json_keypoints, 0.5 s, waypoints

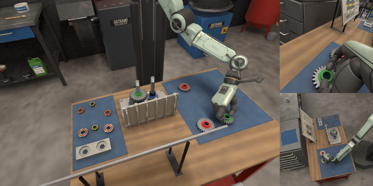R 553 508 21, 28 29 -92, 70 -72 -2, 13, tips 23 33 129, 24 77 131, 8 52 77, -13 50 70. Base. Camera 1082 241 666, -68 -20 -70, -23 97 -6
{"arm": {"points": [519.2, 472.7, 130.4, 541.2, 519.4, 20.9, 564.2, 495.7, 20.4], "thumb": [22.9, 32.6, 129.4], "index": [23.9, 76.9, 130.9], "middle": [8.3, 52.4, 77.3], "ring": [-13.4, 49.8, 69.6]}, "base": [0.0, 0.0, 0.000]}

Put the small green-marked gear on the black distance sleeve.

{"arm": {"points": [512.1, 430.8, 178.9, 540.6, 471.8, 69.3, 553.9, 456.9, 69.1], "thumb": [23.6, 45.2, 123.5], "index": [26.5, 61.7, 123.3], "middle": [8.3, 53.3, 76.2], "ring": [-13.5, 51.3, 67.4]}}
